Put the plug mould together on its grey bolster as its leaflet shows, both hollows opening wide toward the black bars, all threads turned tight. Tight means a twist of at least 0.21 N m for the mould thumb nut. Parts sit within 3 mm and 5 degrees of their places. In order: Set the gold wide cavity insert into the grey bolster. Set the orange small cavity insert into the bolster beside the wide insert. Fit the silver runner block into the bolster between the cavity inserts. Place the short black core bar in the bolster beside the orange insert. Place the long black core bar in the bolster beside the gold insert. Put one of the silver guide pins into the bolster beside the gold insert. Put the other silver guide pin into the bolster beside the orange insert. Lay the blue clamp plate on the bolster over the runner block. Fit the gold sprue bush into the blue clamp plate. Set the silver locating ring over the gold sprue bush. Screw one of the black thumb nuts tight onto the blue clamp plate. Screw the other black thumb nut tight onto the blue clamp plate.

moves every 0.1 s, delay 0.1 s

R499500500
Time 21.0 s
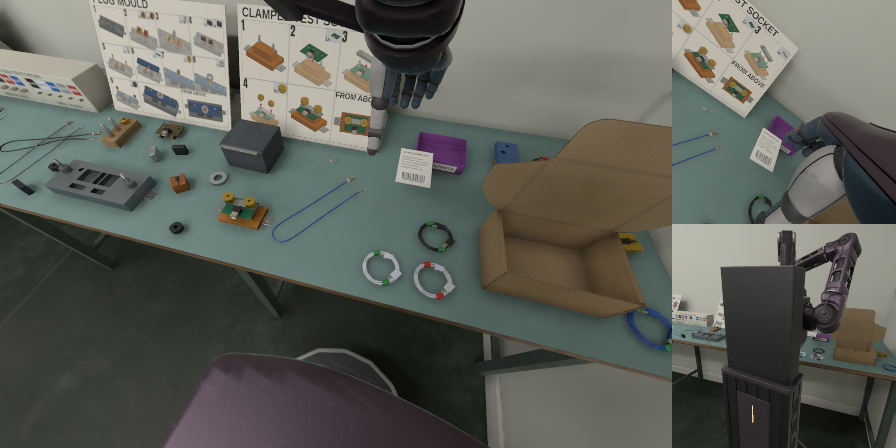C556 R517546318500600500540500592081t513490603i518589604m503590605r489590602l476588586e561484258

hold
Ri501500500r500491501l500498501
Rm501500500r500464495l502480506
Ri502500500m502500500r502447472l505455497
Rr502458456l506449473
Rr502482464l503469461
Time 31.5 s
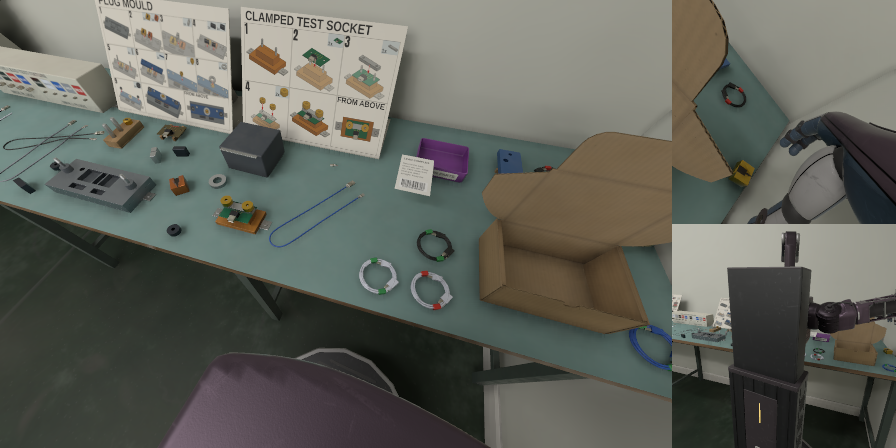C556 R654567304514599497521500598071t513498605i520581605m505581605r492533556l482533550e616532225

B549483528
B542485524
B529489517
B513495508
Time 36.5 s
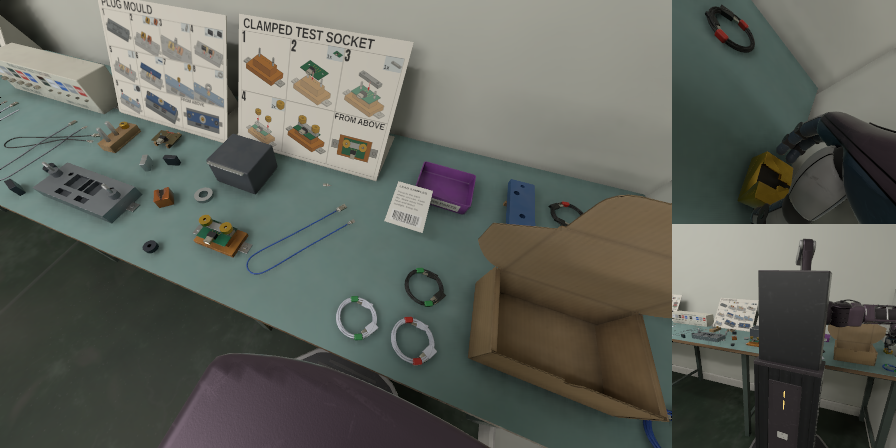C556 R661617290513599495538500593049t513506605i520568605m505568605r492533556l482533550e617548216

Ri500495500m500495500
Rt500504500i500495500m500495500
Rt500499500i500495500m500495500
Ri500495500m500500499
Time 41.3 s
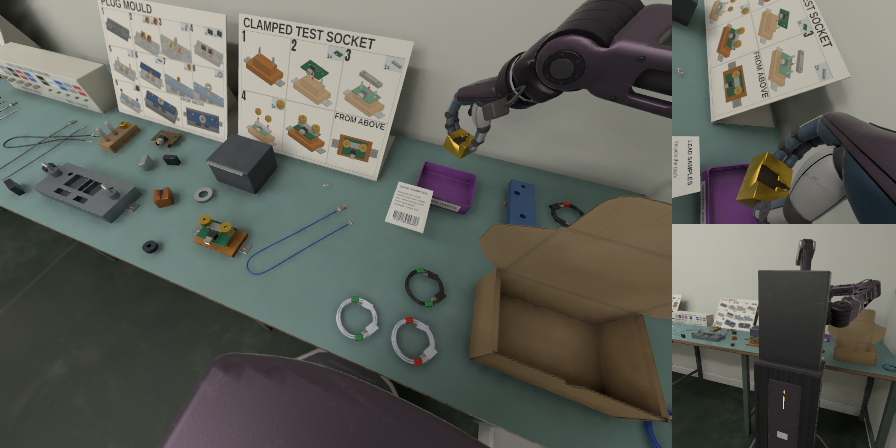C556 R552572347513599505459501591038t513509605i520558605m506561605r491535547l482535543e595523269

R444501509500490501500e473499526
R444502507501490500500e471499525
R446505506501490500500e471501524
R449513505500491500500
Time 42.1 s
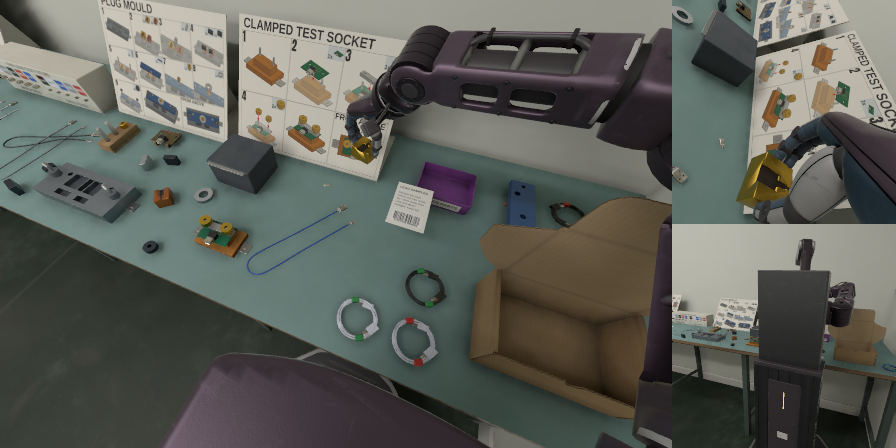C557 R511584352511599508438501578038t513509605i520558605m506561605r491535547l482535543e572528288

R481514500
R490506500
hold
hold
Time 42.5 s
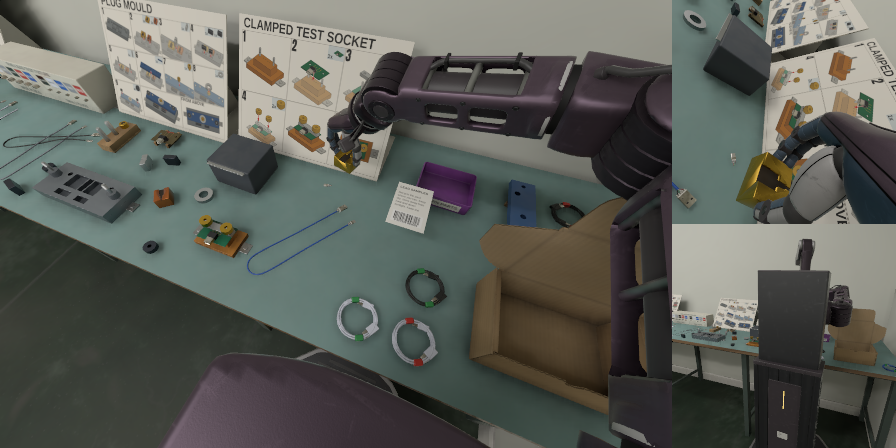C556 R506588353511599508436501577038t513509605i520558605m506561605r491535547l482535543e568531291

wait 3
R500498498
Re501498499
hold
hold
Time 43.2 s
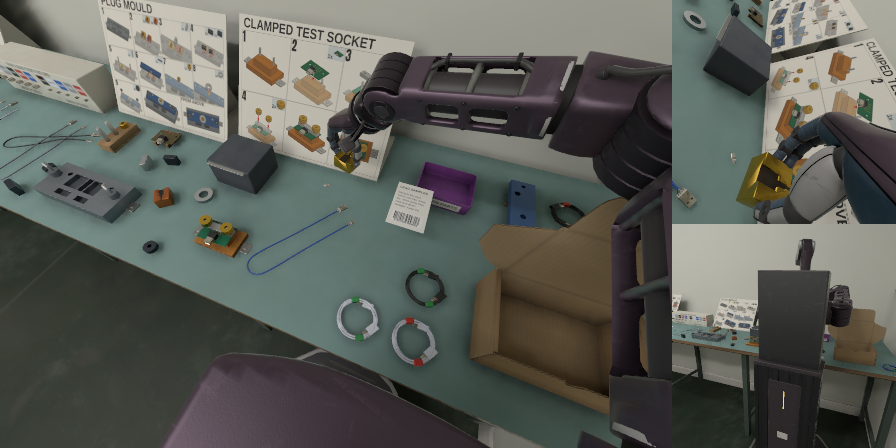C556 R507588352511599508436501577038t513509605i520558605m506561605r491535547l482535543e569531291

R499499499500499500500e499495499
Re492482498
Re485470496
Re479465494
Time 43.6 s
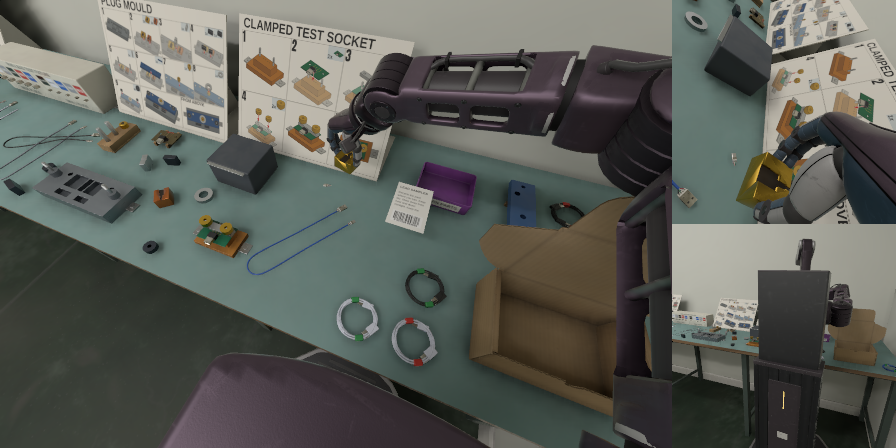C557 R507589352511599508435501576038t513509605i520558605m506561605r491535547l482535543e566524290

Re476467494
Re474470494
Re474475494
Rt501520497i499490498m499490497e475480494
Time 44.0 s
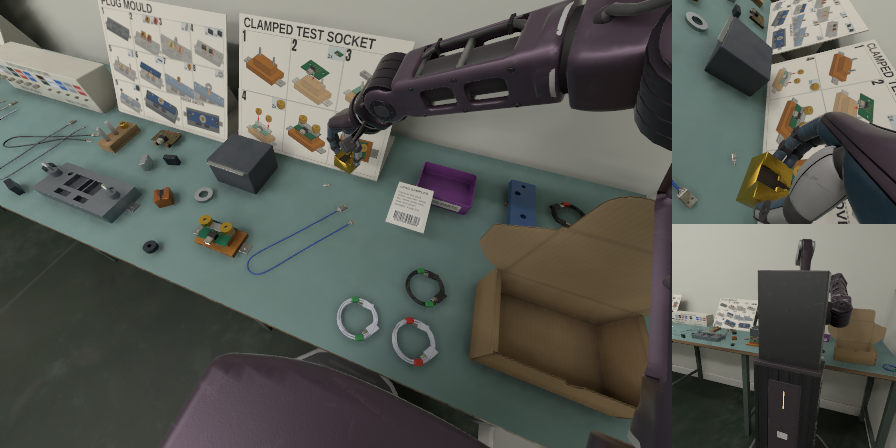C556 R507589352511599508436501576038t513509605i520558605m506561605r491535547l482535543e556512287

Re478484495
hold
hold
hold
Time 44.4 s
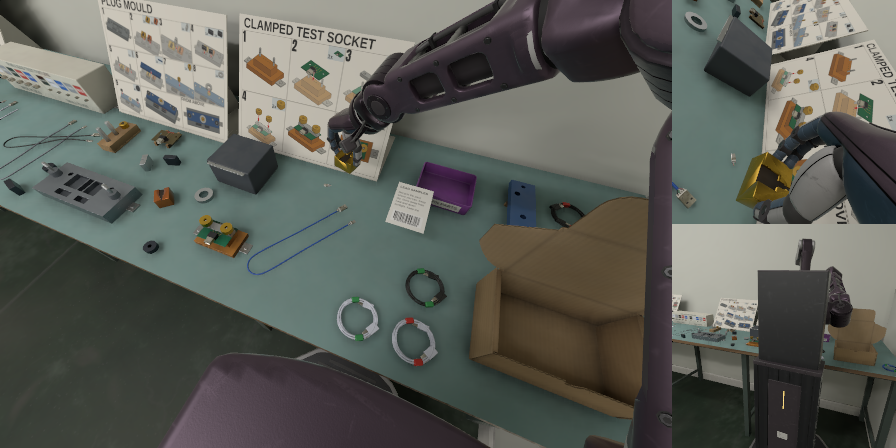C556 R507588352511599508436501577038t513509605i520558606m505561605r491535547l482535543e550508286

B500501500
B499505502
B497513505
B495522508
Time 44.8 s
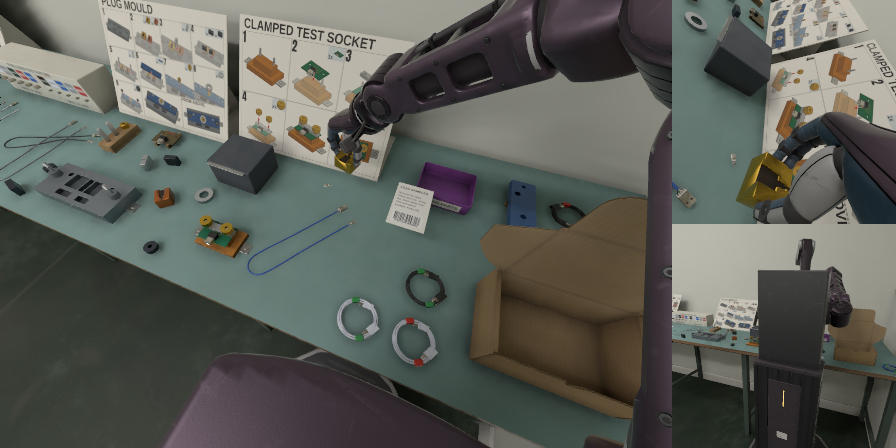C556 R506589352511599508436500576038t513509605i520558606m505561605r491535547l482535543e548508287

B493531510
B492538513
B490545515
B488550517
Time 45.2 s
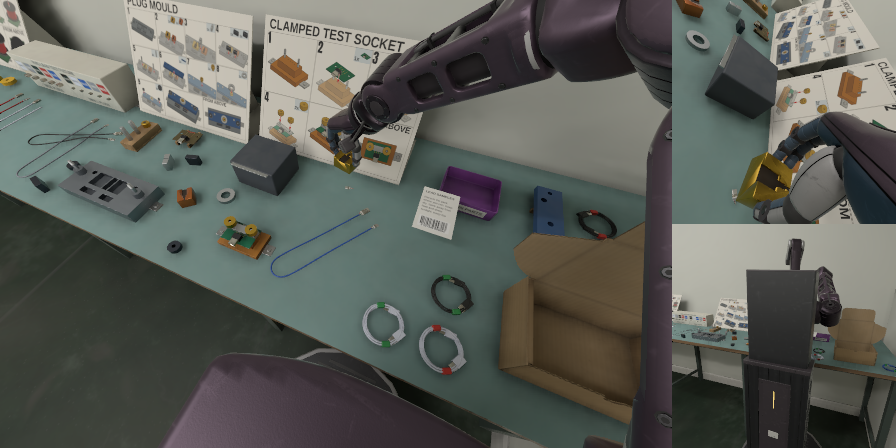C556 R506588352511599508436501576038t513509605i520558606m505561605r491535547l482535543e546508287

B487556519
B486561522
B485565523
B485566523
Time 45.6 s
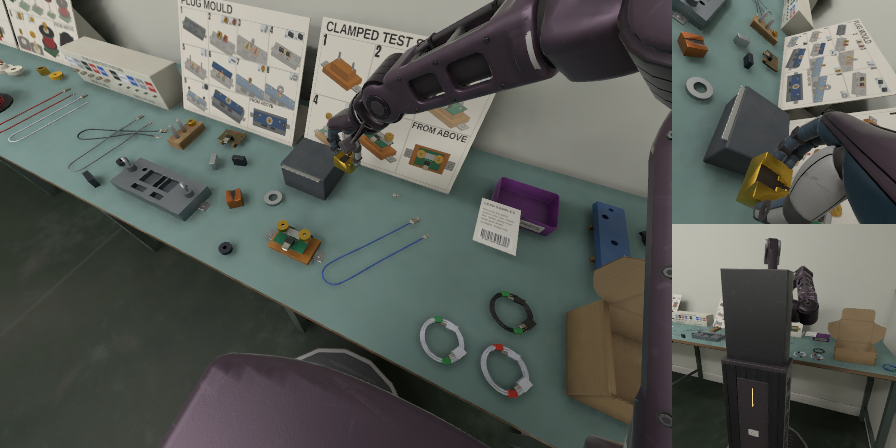C557 R506589352511599508436501576038t513509605i520558606m505561605r491535547l482535543e545508287

B484569524
B484569524
B484569524
B484568523
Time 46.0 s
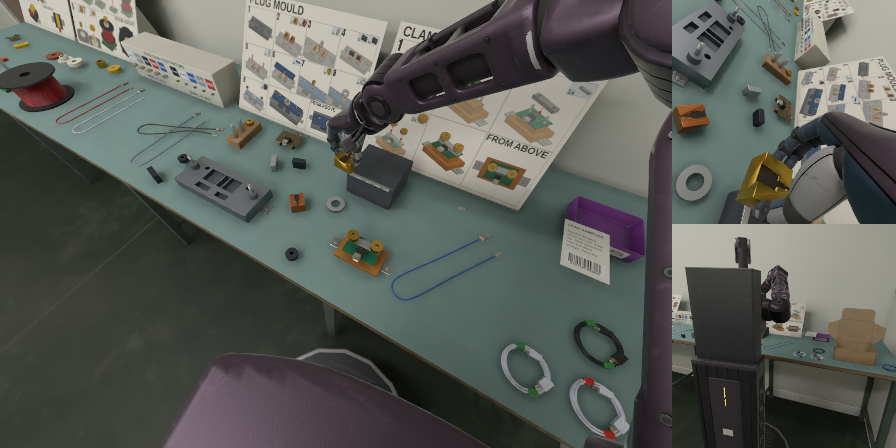C557 R507589352511599508436501576038t513509605i520558606m505561605r491535547l482535543e546508287

B485566523
B486561521
B487557520
B488552518
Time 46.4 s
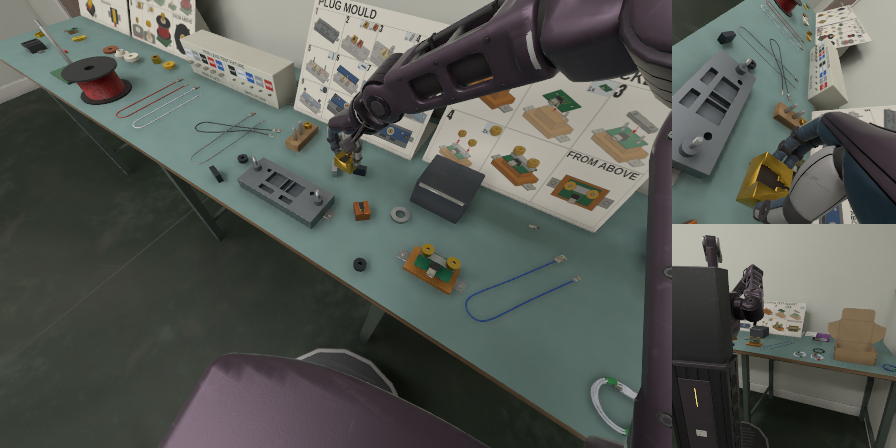C557 R507589352511599508436501576038t513509605i520558606m505561605r491535547l482535543e547508287

B489546516
B491540514
B493532511
B495524508
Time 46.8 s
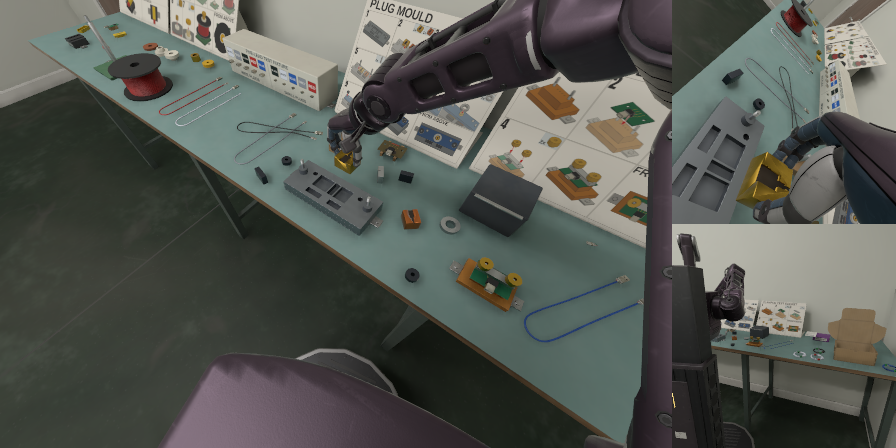C556 R507589352511599508436501576038t513509605i520558606m505561605r491535547l482535543e549508287

Rt499520497 B496516506
B498508503
hold
hold
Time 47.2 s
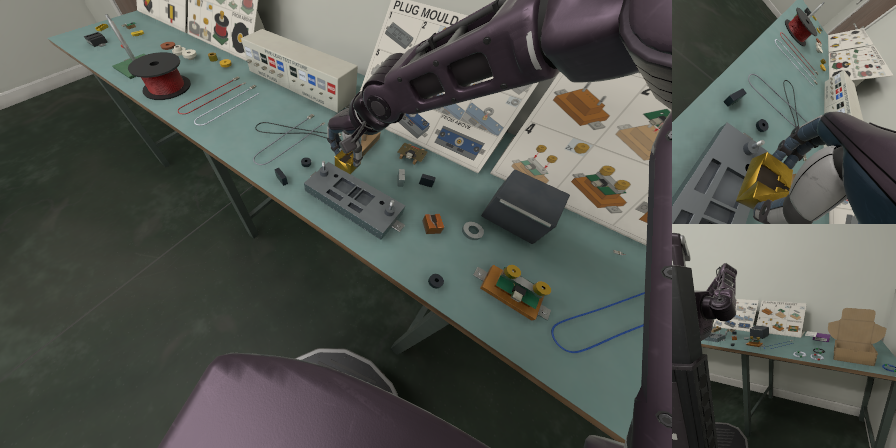C557 R507589352511599508436501576038t512509605i520558606m505561605r491535547l482535543e551508286

hold
hold
hold
hold
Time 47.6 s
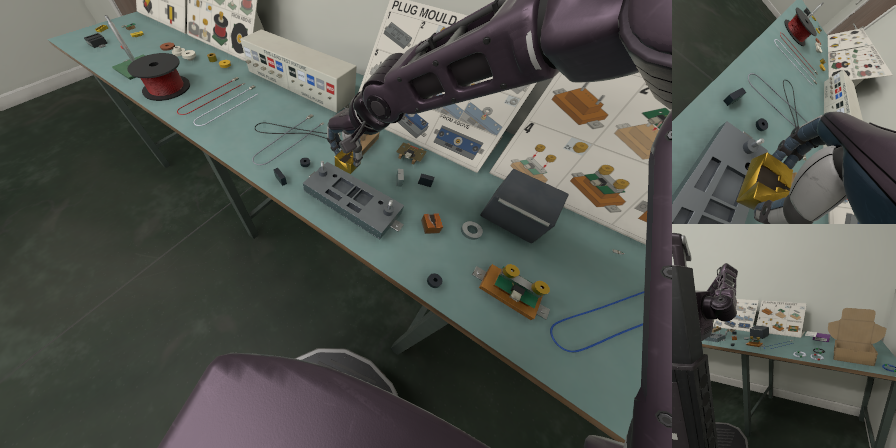C556 R507589352511599508436501576038t512509605i520558606m505561605r491535547l482535543e550508286

hold
R499504501
R497511503
R496522506e496517510
R495530507t501520497e496524513
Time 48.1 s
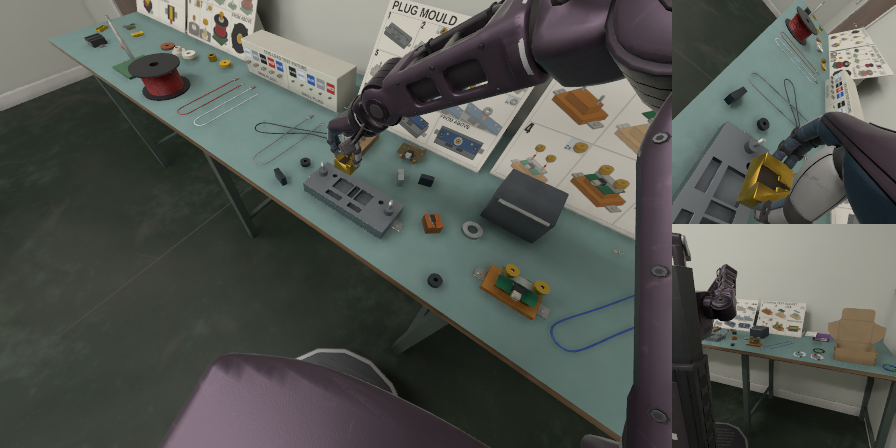C556 R506592353511599508436501576038t512509605i520558606m505561605r491535547l482535543e549512289

R496533506e496527514
R497530504e497524511
R498521502e498517507
R499512500e499510504
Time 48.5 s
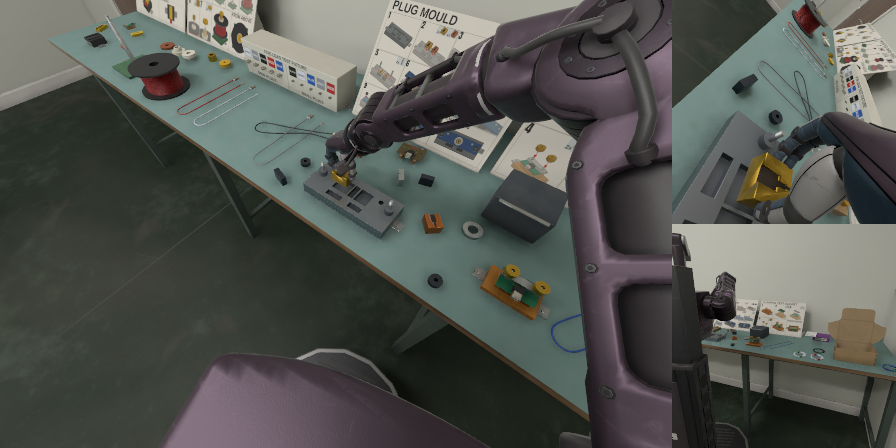C557 R505605356511599508436501576038t512509605i520558606m505561605r491535547l482535543e548522293

R499504499e500504502
Re500501501
hold
hold
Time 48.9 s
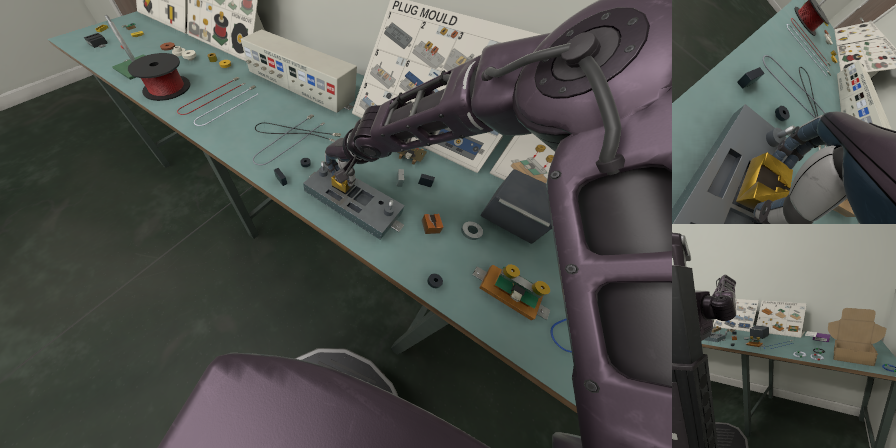C556 R505608356511599508436501576038t512509605i520558606m505561605r491535547l482535543e548523294

R500499499503500501500e494494498
R501500497503500502500
R500501496
R500502498
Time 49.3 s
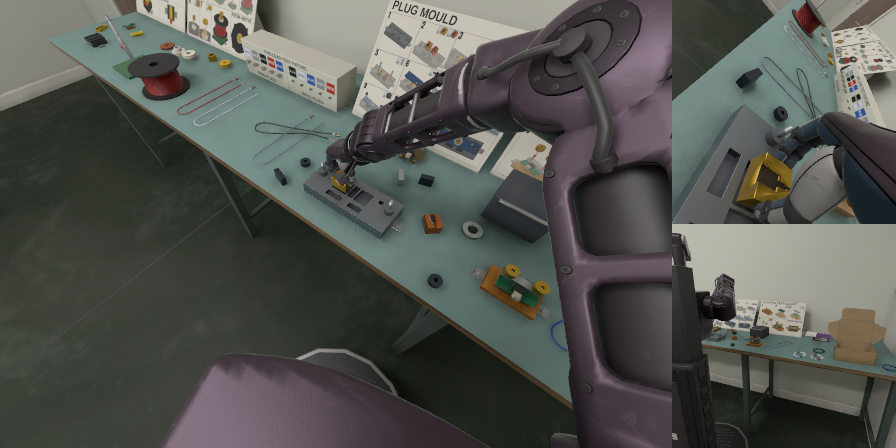C556 R505608356509599511436498576038t512509605i520558606m505561605r491535547l482535543e545521293

R499502500e504505502
R500501501e508507502
R500500501501500500500e508507502
R500501500e506505501
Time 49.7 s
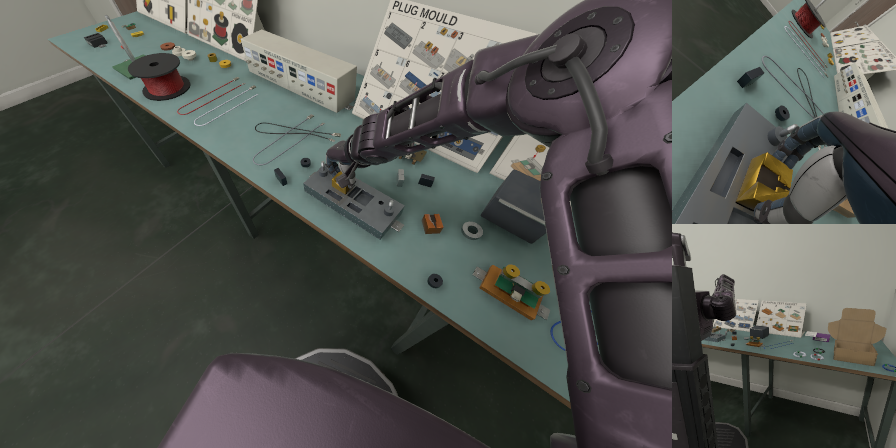C557 R505609356509599511436498576038t512509605i520558606m505561605r491535547l482535543e548523294

R499501499e506506502
R499503499e506507502
R499504499e506508502
R499504499e506507501
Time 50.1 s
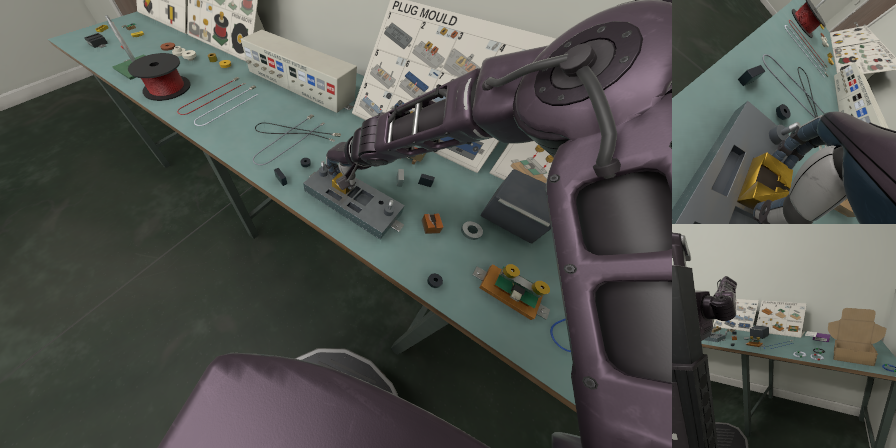C556 R505611356509599511436497576038t513509605i520558606m505561605r491535547l482535543e550526294

R499504499e507508501
R499503499e506507501
hold
hold
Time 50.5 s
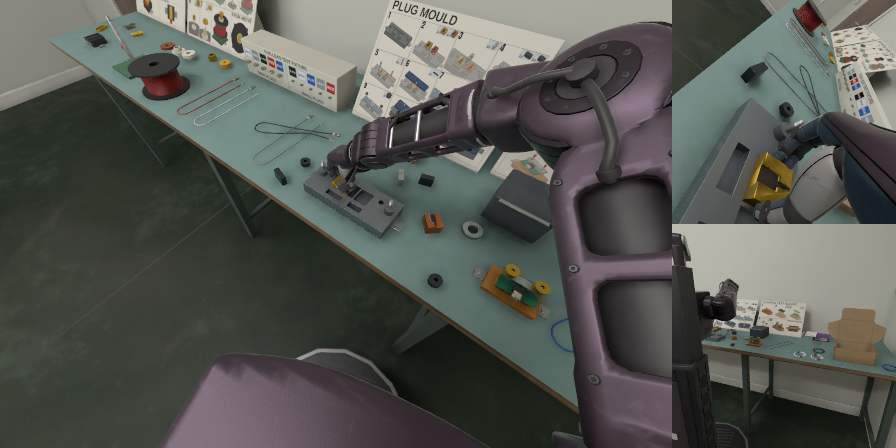C556 R505612356509599512436497576038t513509604i520558606m505561605r491535547l482535543e552529295

Rt501515498i499493498m500493497
Rt501505500i500497500m500497500e505504500
Rt500499500i500501500m500501500
Rt500497500i500503500m500503500
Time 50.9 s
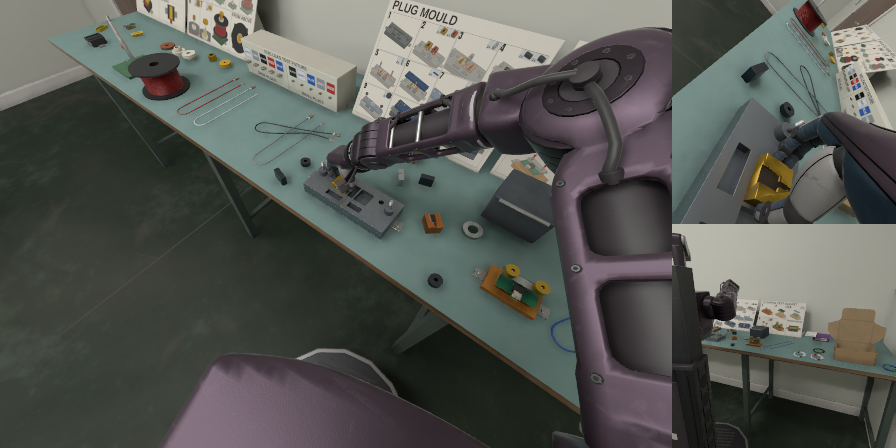C556 R505612356509599511436497576040t512508604i520559606m505562605r491535547l482535543e553529295

Rt500495500i500505500m500505500
Rt501488499i500520499m500515499r500500501l501498502
Rt500493500i500517500m500513500r500499505l500499502
Rt500499500i500511499r500500504l500499504
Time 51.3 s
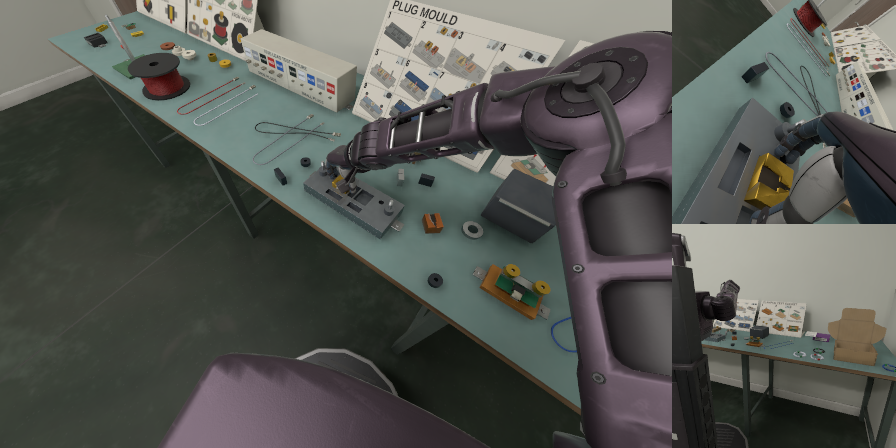C556 R505612356509599512436497576064t513498604i520575606m505575605r491535549l482534545e553530295

R500498499r500499502
R500493499t500503500r500500502
R500487499l500500501e507496498
R502479498500501501500r500500502l500500501e515494495
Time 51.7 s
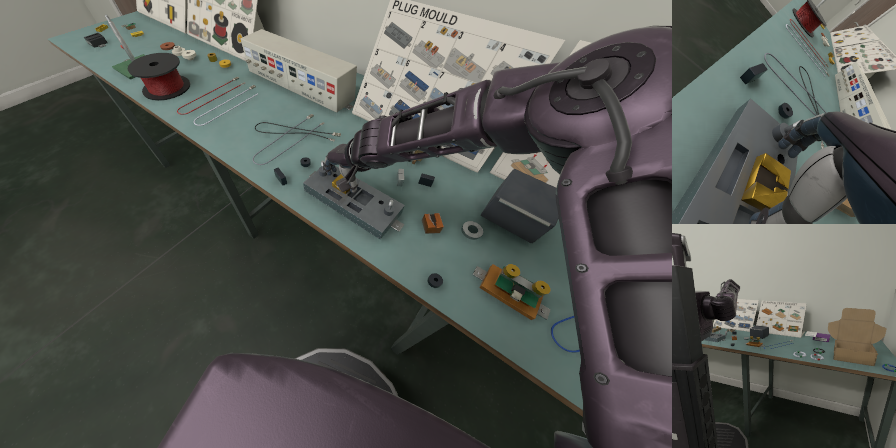C556 R505610356509599512436497576064t512501604i520578605m505577605r491535552l481534547e554528295

R508473495499503501500r500500502l500500501e524494493
R520474489499507501500l501500501e533494489
R531481484498511501500e542498485
R541488479497515502500r500500501e550507481
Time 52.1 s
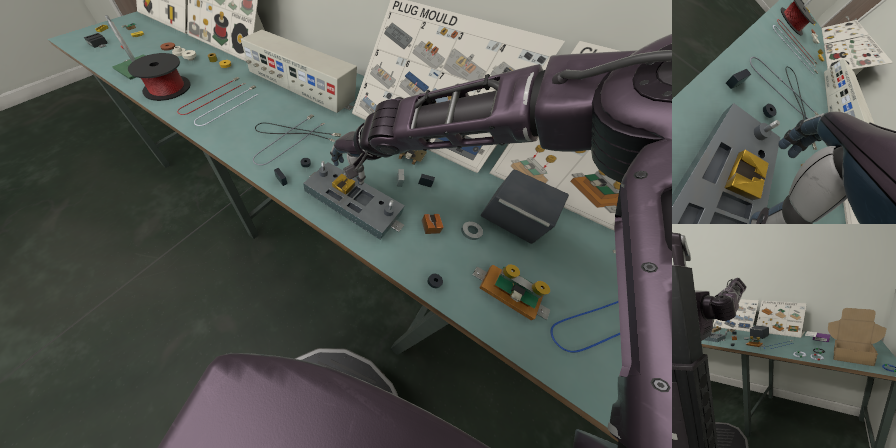C556 R513600353508599509443497582063t512501604i520578605m505577605r491535554l482534549e567526290

R546493477497517503500l500500501e551509477
R548498476498518503500r500499501
R547502476498517503500l500499501
R547506475497517503500
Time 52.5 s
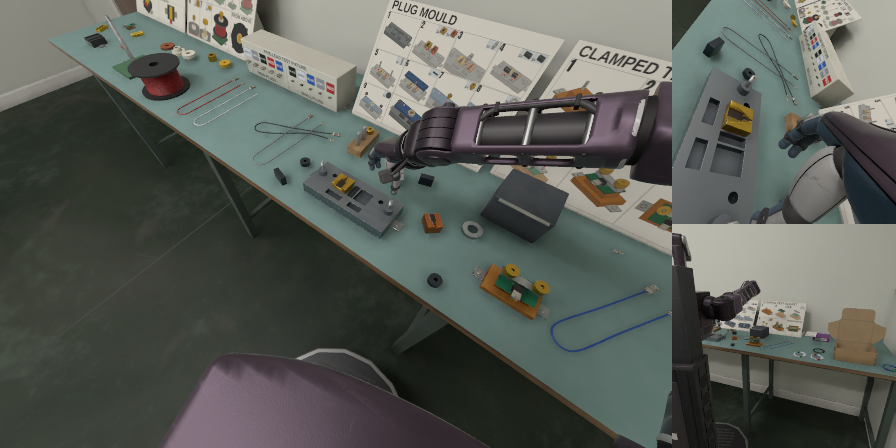C556 R532599343505600505465498594063t512501604i520578605m505577605r491534555l482533550e586529280

R547509476497517503500
R545511477498516503500e529505472
R540511479498515502500e526507473
R529508484499511502500e518505479
